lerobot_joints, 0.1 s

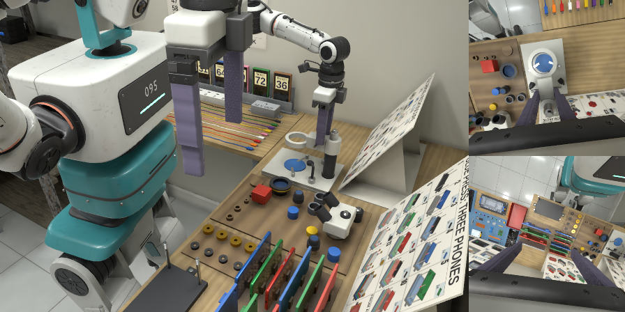R joints 157 35 -125 89 -39 103 -137, 384 -217 1256, 0 0 -100, 0 100 0, 128. L joints 110 60 -115 95 99 -82 21, 477 360 949, 0 0 -100, 20 98 0, 38. Torso joints 367. Base. Camera 551 -603 1503, -29 78 -55, 94 33 -2
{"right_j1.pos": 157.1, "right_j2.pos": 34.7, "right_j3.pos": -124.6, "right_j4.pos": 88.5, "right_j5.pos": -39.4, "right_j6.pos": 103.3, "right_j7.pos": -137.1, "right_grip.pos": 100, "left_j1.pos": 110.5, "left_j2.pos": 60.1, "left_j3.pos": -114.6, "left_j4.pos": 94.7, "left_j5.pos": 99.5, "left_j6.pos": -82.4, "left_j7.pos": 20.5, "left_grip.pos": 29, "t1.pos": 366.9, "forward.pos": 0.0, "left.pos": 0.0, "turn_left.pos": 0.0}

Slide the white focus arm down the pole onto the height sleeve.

{"right_j1.pos": 157.1, "right_j2.pos": 34.7, "right_j3.pos": -124.6, "right_j4.pos": 88.5, "right_j5.pos": -39.4, "right_j6.pos": 103.3, "right_j7.pos": -137.1, "right_grip.pos": 100, "left_j1.pos": 110.5, "left_j2.pos": 60.2, "left_j3.pos": -114.6, "left_j4.pos": 94.9, "left_j5.pos": 99.4, "left_j6.pos": -82.4, "left_j7.pos": 20.7, "left_grip.pos": 40, "t1.pos": 366.9, "forward.pos": -0.2, "left.pos": 0.0, "turn_left.pos": 0.0}
